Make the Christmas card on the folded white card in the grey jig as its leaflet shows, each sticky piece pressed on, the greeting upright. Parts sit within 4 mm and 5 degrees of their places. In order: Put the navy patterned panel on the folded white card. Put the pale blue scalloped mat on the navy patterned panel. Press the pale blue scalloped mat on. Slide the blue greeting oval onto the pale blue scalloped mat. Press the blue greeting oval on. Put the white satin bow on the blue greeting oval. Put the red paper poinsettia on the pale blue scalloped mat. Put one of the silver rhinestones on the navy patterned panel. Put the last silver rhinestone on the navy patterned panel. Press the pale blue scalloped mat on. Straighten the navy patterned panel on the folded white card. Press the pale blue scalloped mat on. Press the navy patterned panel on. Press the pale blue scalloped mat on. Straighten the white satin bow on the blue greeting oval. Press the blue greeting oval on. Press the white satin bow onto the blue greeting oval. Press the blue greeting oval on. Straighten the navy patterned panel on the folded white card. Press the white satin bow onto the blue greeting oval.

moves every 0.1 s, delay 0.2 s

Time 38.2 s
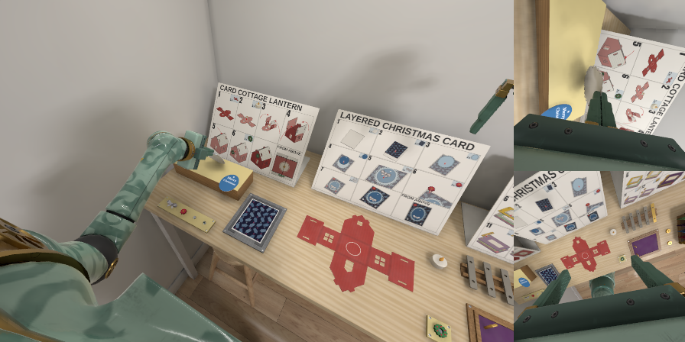C547 R616564327500600500579500439110e574538275 L461628398537564567531423556000e421605292 E529546

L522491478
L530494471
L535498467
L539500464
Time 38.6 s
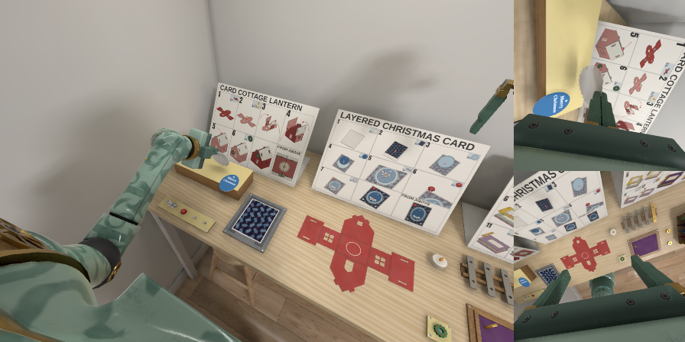C547 R616564327500600500579500439110e574538275 L468624390537564567531423556000e423608287 E529546

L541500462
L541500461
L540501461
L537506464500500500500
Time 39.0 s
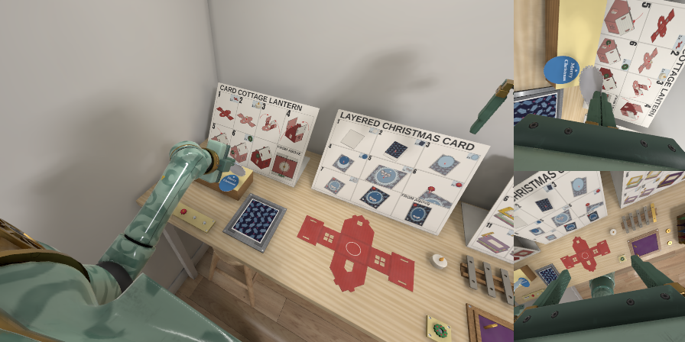C547 R616564327500600500579500439110e574538275 L485624375537564567531423556000e433614277 E529546

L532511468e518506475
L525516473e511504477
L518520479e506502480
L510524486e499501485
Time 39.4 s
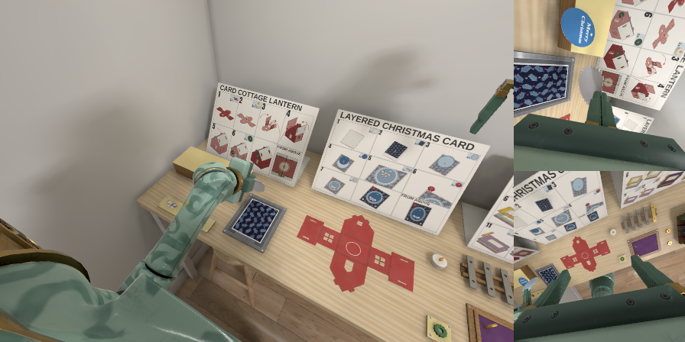C547 R616564327500600500579500439110e574538276 L499627360537564567531423556000e441617266 E529546

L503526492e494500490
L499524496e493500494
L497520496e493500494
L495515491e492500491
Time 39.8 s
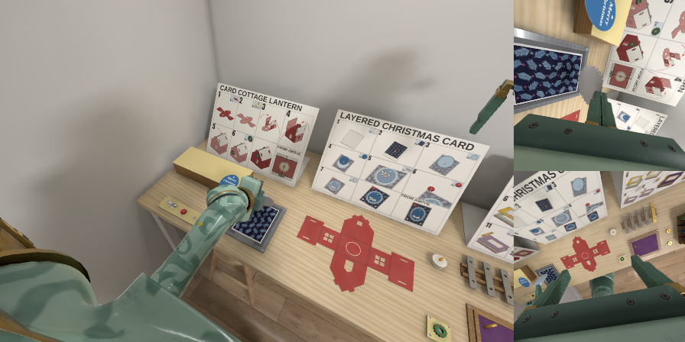C547 R616564327500600500579500439110e574538276 L503638355537564567531423556000e440618261 E529546

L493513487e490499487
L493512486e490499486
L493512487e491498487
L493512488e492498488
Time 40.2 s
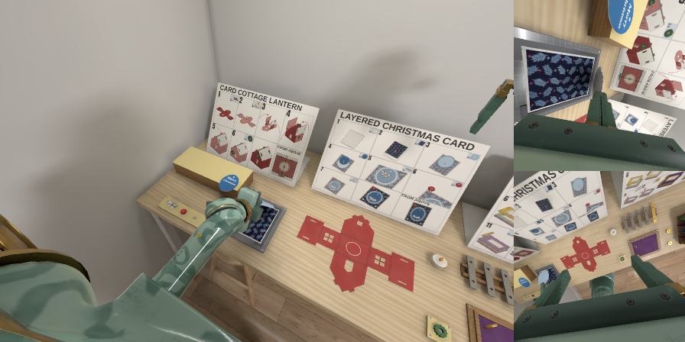C547 R616564327500600500579500439110e574538276 L501644351537564567531423556000e436617256 E529546

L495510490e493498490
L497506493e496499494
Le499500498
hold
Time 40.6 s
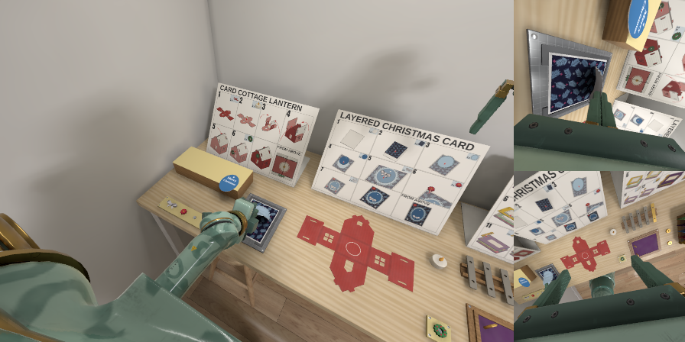C547 R616564327500600500579500439110e574538276 L499649347537564567531423556000e434617252 E529546

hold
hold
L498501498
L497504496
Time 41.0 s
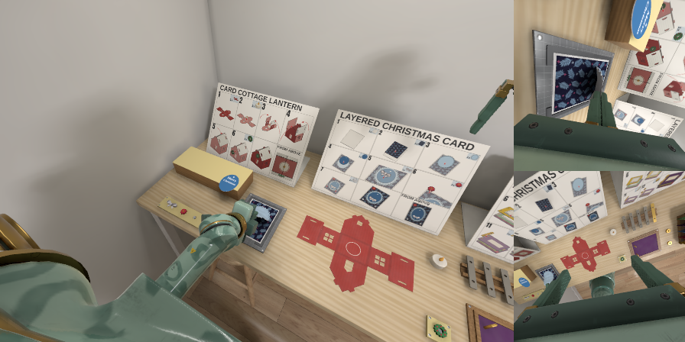C547 R616564327500600500579500439110e574538275 L498649346537564567531423556000e434617252 E529546

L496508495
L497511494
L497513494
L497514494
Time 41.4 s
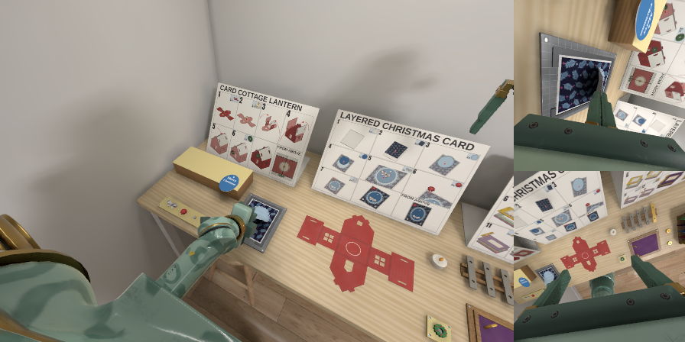C547 R616564327500600500579500439110e574538276 L497652345537564567531423556000e432616250 E529546

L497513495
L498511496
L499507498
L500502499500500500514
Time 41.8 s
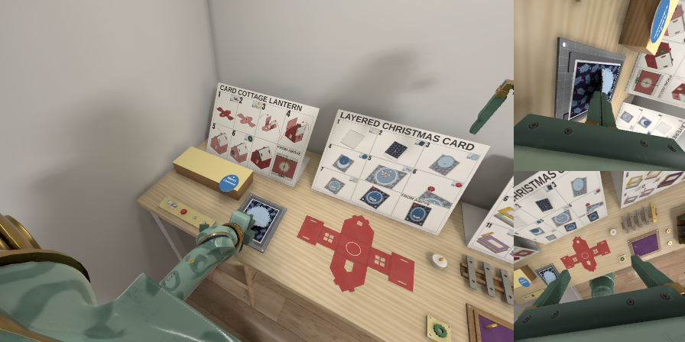C547 R616564327500600500579500439110e574538276 L496657343537564567531423556000e432616248 E529546

L500500499
hold
hold
hold
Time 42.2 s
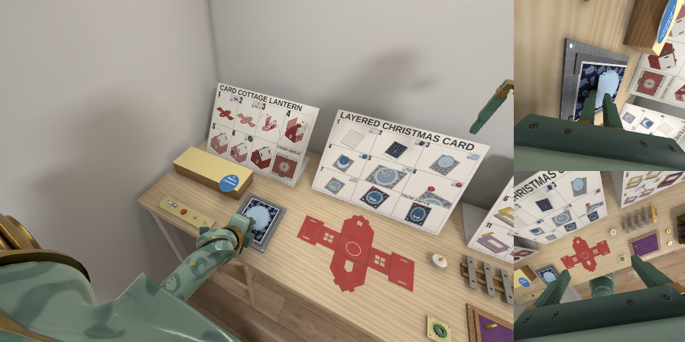C547 R616564327500600500579500439110e574538275 L496659342537564567531423556014e432616248 E529546

hold
L496498493
L493497487e491497490
L492495486499500501500e491497491
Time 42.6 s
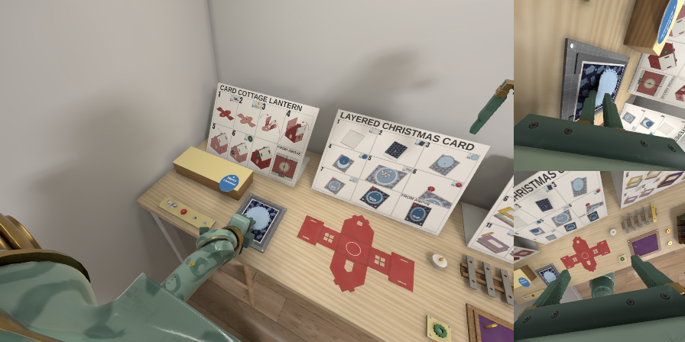C547 R616564327500600500579500439110e574538275 L496659342537564567531423556014e431616247 E529546

L494494489496500502500e495498495
L498490496492500504500e503501505
L501489502489500506500e512504514
L503493508487500507500e520507522
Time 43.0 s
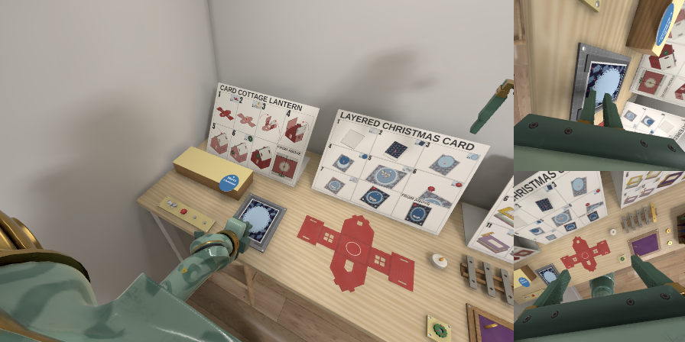C547 R616564327500600500579500439110e574538276 L493656337535568564532426559014e429615245 E529546

L505500510486499508486e525507526
L505504511486500508500
L505507510488500507500
L504511507492500505500
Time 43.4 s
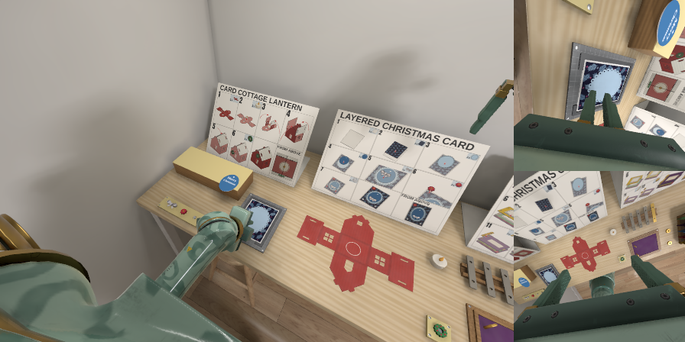C547 R616564327500600500579500439110e574538276 L495655340527582550539443572000e439618255 E529546

L502514504496500502500
L501512502
L500508500
L500504499500500500500
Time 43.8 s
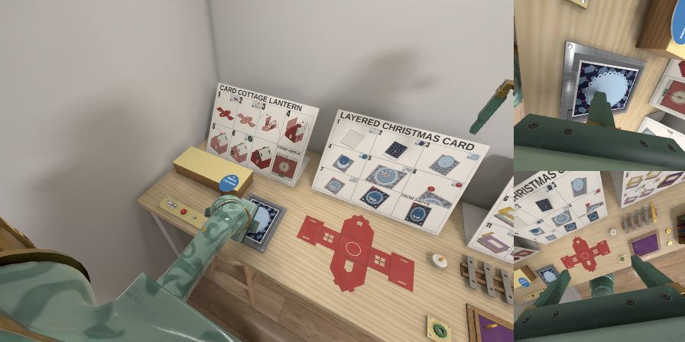C547 R616564327500600500579500439110e574538275 L496660343523588542542453577000e443618260 E529546

hold
hold
L500502500
hold
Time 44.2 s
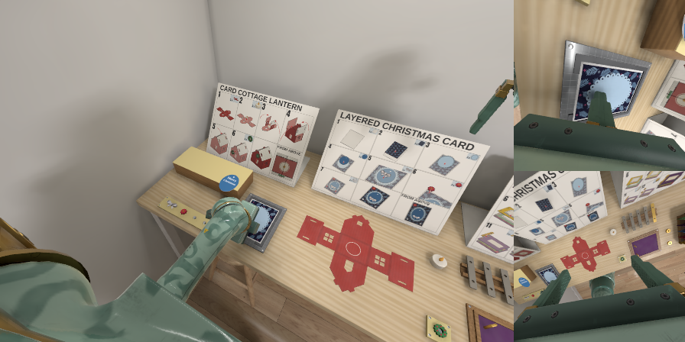C547 R616564327500600500579500439110e574538276 L496662343523588542542453577000e443618260 E529546

L500502500
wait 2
L500497500
L501493503
L508491515
L514494525
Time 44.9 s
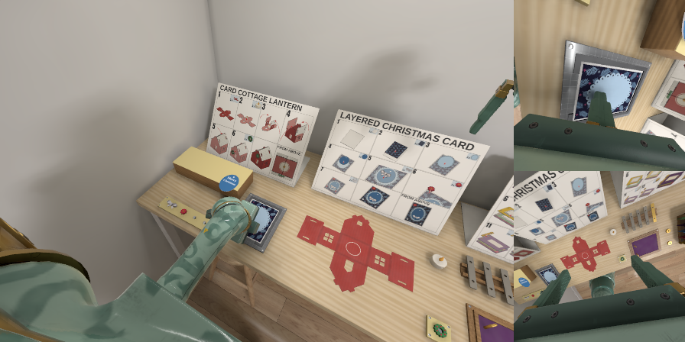C547 R616564327500600500579500439110e574538275 L496660344523588541543453577000e444618261 E529546

L512500521
L505506510
L501508502
L499506500e496500503
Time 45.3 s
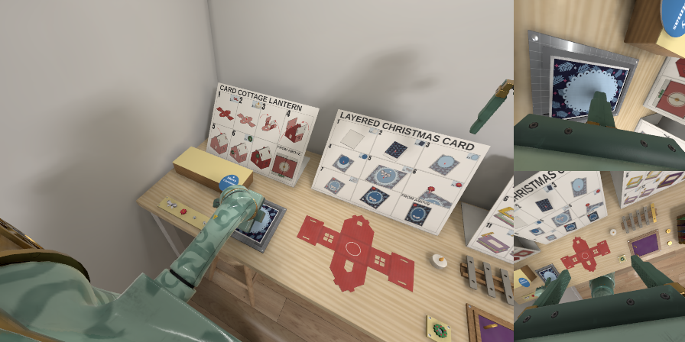C547 R616564327500600500579500439110e573538275 L500660351523588541543453577000e448617268 E529546

L500503499e496500502
L500502499
L500498500
L501493502
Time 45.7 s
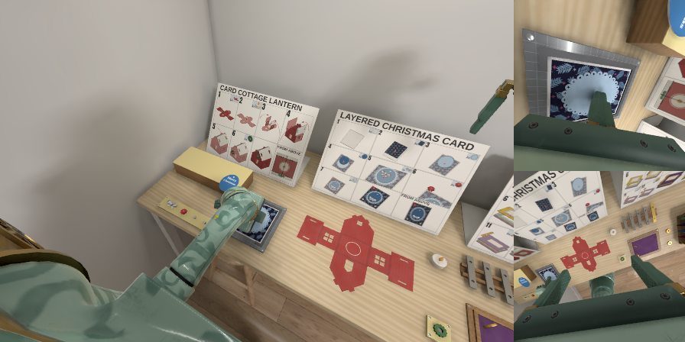C547 R616564327500600500579500439110e574538276 L501662352523588542542452577000e448617269 E529546

L508491514
L514493524
L511500521
L505506510
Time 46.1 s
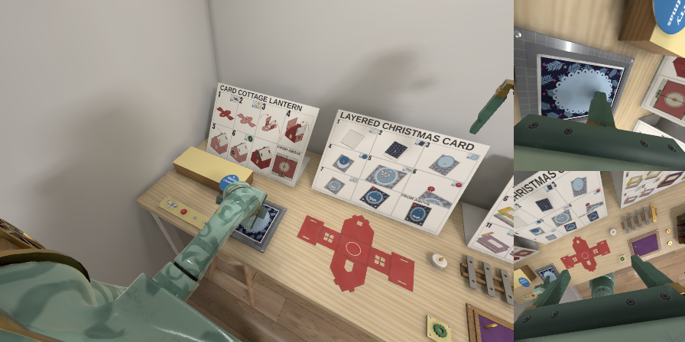C547 R616564327500600500579500439110e574538276 L504659357523588541542453577000e452616274 E529546

L500508502
L500506500
L500504499
hold
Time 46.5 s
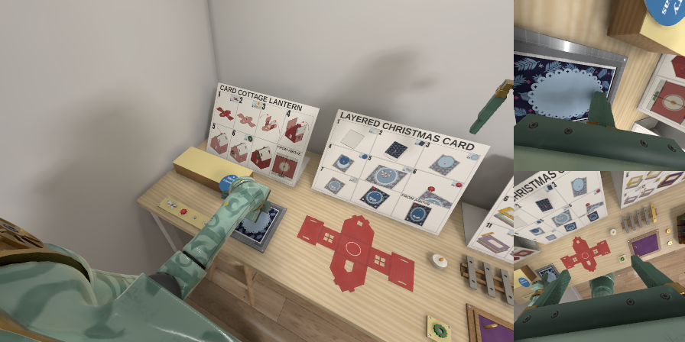C547 R616564327500600500579500439110e574538276 L505662360523588542542453577000e453616277 E529546

hold
L498493500500500500500
L495481500502500499528
L488468502505500497500e487502495
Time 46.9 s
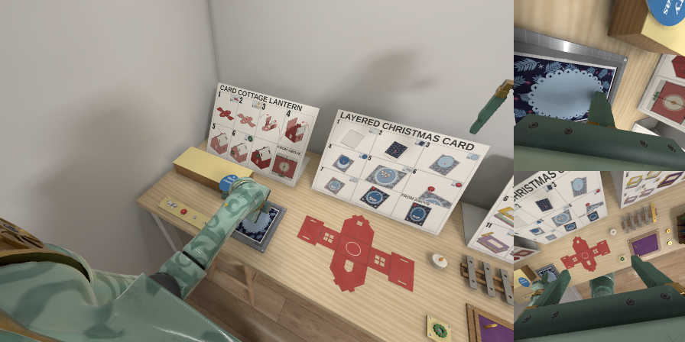C547 R616564327500600500579500439110e574538276 L505661360523588542542452577000e453616276 E529546

L480463502507500496500
L470466504509500495500
L461473505511500494500
L455483505512500494500
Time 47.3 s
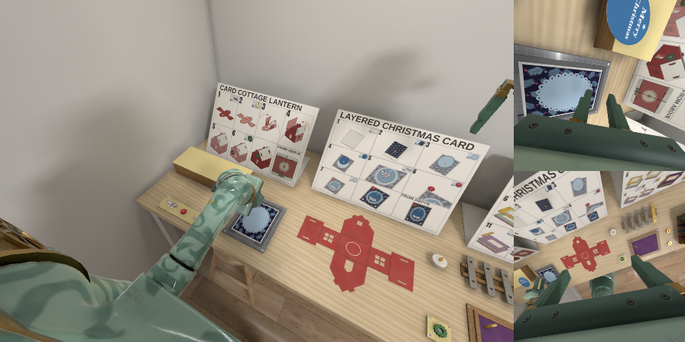C547 R616564327500600500579500439110e574538276 L497647361527582550540443572028e445617273 E529546

L453491505512501494500
L455496505510501494500
L459499506509500495500e458489486
L470501506507500496500e470491492
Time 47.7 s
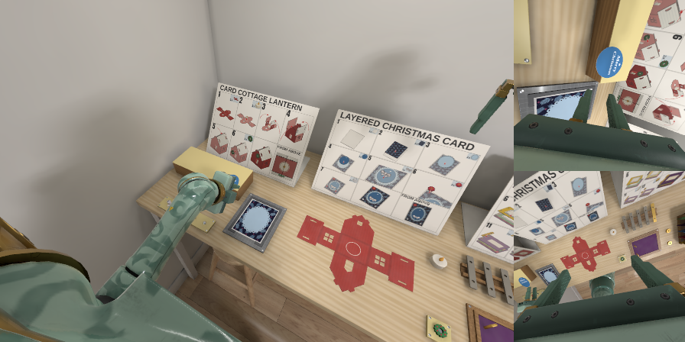C547 R616564327500600500579500439110e574538276 L478642363535570562534429561028e426615265 E529546

L480503506504500498500e483494496
L490502504502500499500e493497499
L497500501e498499499
Le500500499
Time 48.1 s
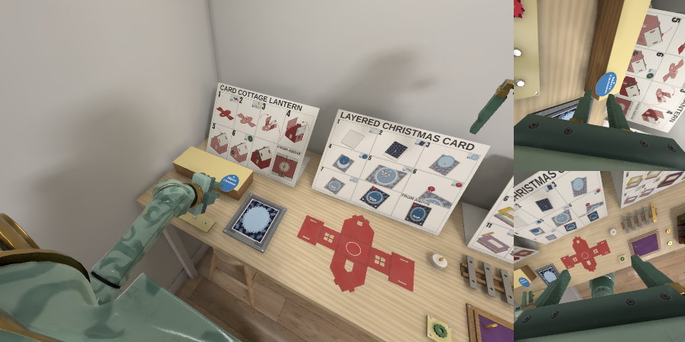C547 R616564327500600500579500439110e574538275 L468643366537564567531423556028e417612263 E529546

hold
hold
hold
L503506505
L506511511
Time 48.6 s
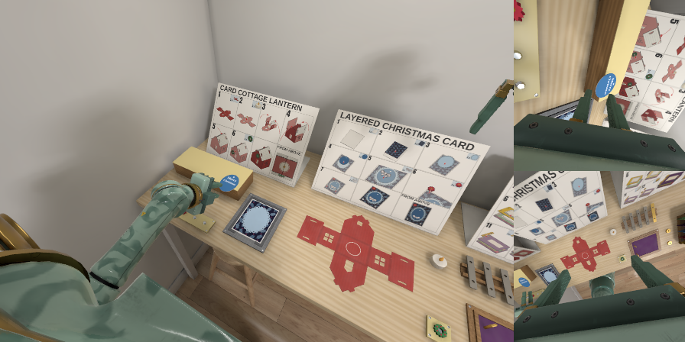C547 R616564327500600500579500439110e574538275 L468643365537564567531423556028e417612263 E529546

L508513513
L507512512
L506510510
L505507508
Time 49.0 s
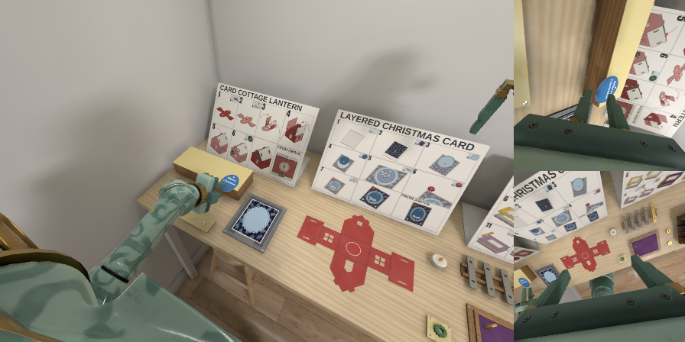C547 R616564327500600500579500439110e574538275 L471648371537564567531423556028e421613267 E529546

L503504504
hold
hold
hold
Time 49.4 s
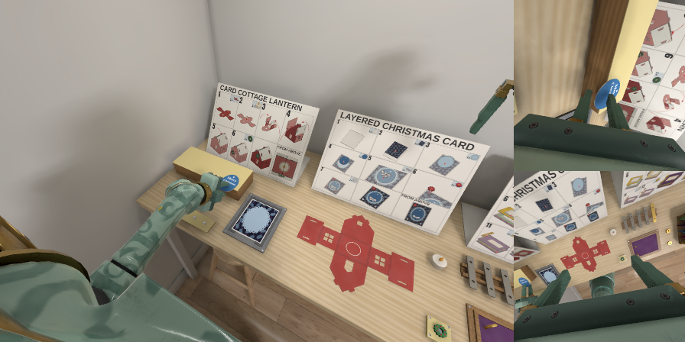C547 R616564327500600500579500439110e574538275 L472650373537564567531423556028e423613270 E529546

hold
L500497502
L501494503
L501489503
L501485503
L502477505
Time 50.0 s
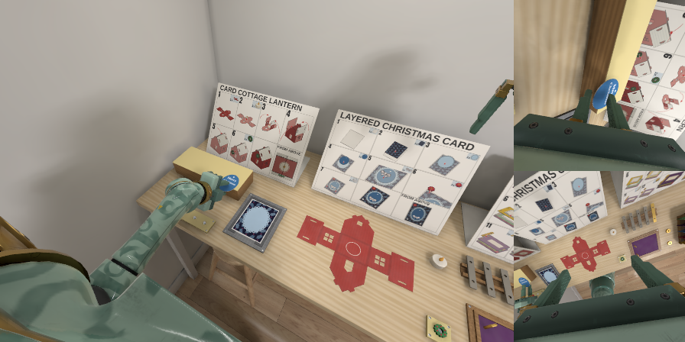C547 R616564327500600500579500439110e574538275 L473649374537564567531423556028e423613270 E529546

L503477505
L504480506
L503486505
L502492503
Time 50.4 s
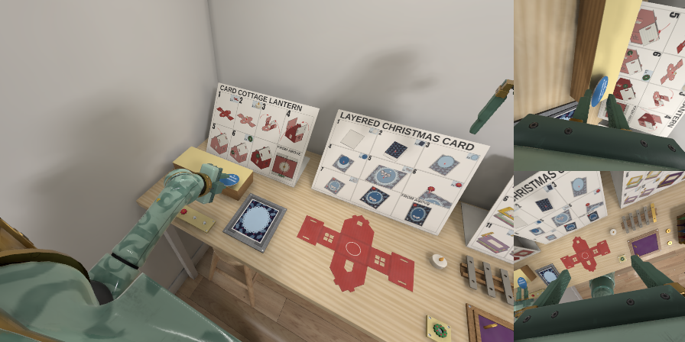C547 R616564327500600500579500439110e574538276 L474640376537564567531423556028e424613274 E529546

L500497501
hold
L500500500500500500472
hold
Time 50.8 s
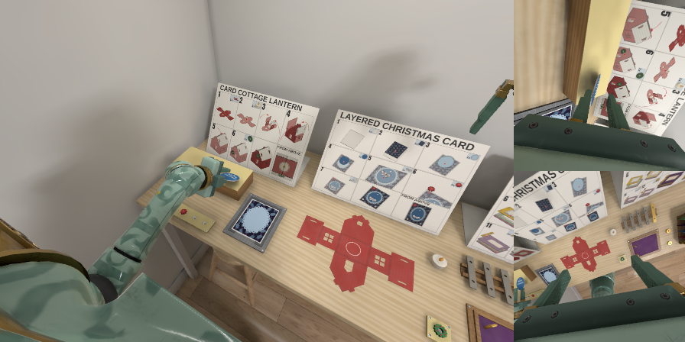C547 R616564327500600500579500439110e574538275 L474637377537564567531423556028e424613275 E529546

hold
hold
hold
hold
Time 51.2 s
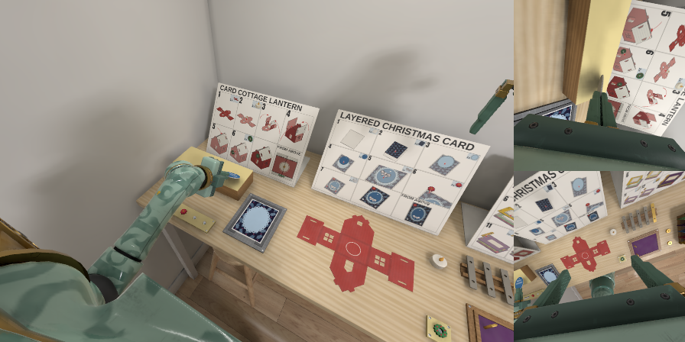C547 R616564327500600500579500439110e574538275 L474637377537564567531423556001e424613275 E529546

L507495491
L515491481
L521492468
L525497459500499500500e513508468
L527504455
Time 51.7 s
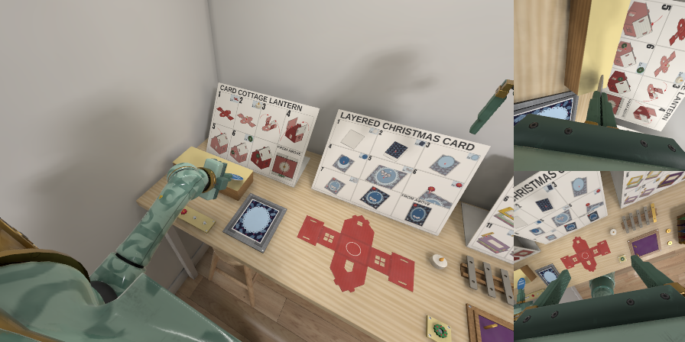C547 R616564327500600500579500439110e574538275 L480635369537564567531423556001e427615269 E529546

L528510457
L529521465
L527529474
L521526483
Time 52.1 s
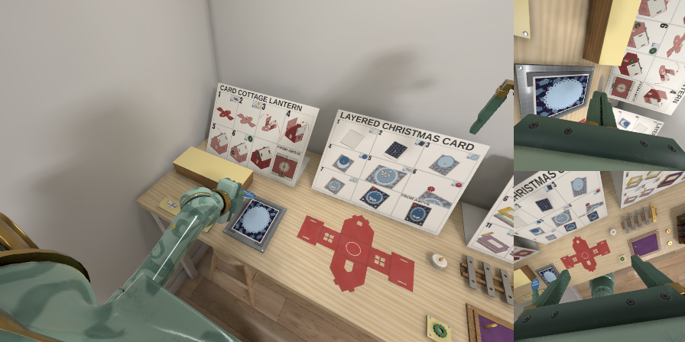C547 R616564327500600500579500439110e574538276 L492639352537564568531423556001e435617254 E529546

L514518490
L506510494
L501503498
hold
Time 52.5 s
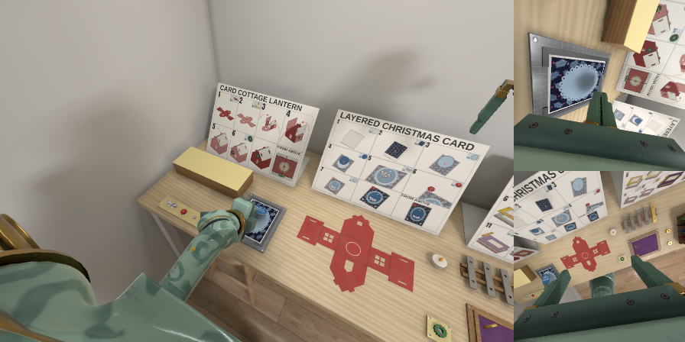C547 R616564327500600500579500439110e574538275 L498648347536564568531423556001e439617249 E529546

L500499500
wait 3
L499505500499500501500
L499510499498500502500e498501504
L498510498495500503500
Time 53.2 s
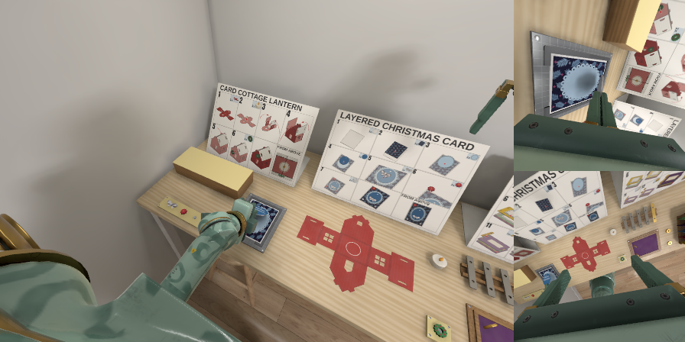C547 R616564327500600500579500439110e574538276 L498648347536564567531423556001e439617249 E529546

L497508496493500503500
L497510494491500505500
L496511494489500506509
L497511494487500507509
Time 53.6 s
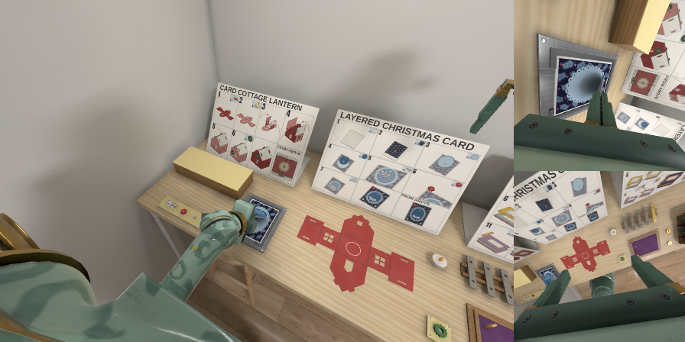C547 R616564327500600500579500439110e574538276 L497651346534570563533428561002e440618251 E529546

L497510495486500507509
L498509496486500508509
L498507497488500507509
L499506497490500506509
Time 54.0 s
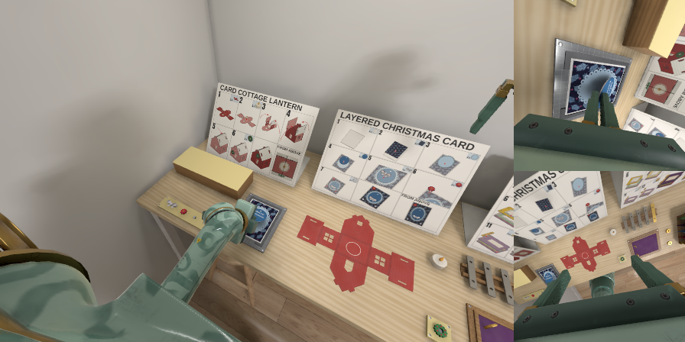C547 R616564327500600500579500439110e574538276 L496655344527582550539443572007e446618255 E529546

L499504498493500504509
L500502499496500502509
L499501499498500501509
L500500500500500500509
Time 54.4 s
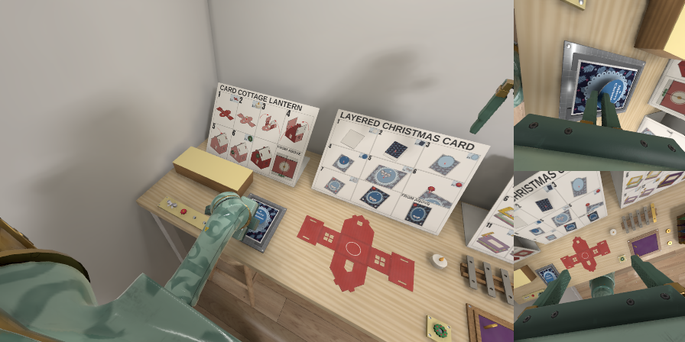C547 R616564327500600500579500439110e574538275 L496657343521589539543455578009e451618258 E529546

L500499500500500500509
hold
hold
hold
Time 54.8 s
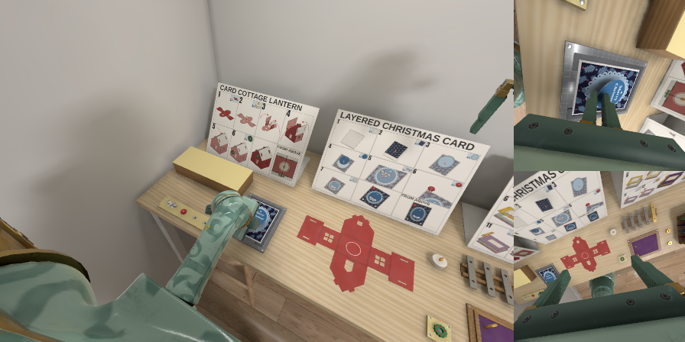C547 R616564327500600500579500439110e574538276 L496658343521590539543456579009e452618258 E529546

L499501499498500501500
L499502499496500502500
L499503499495500503509e505499507
L500503498494500503509
L499504498493500504509
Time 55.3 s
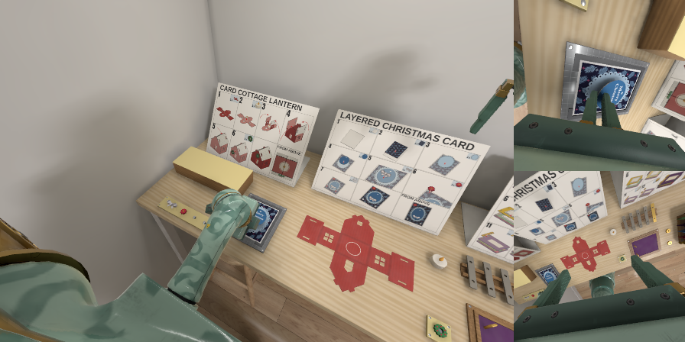C547 R616564327500600500579500439110e574538276 L495658343520591536544459580010e453618259 E529546

L500504498492500505509
L499504499490500505509e511498516
L499503499490500505504e511497518
L499502500490500506500
